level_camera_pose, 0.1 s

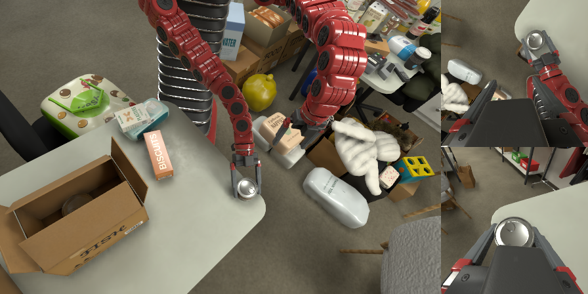R 219 771 291, 17 59 -79, -98 0 -21, 75. L 310 584 386, 0 100 0, -100 0 5, 80. Camera 1531, 14 85 51, 99 -16 0
R555693323517559421402500479075 L578646347500600500400500505080

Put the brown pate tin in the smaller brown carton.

R555689323517559421402500479065 L578646346500600500400500505080
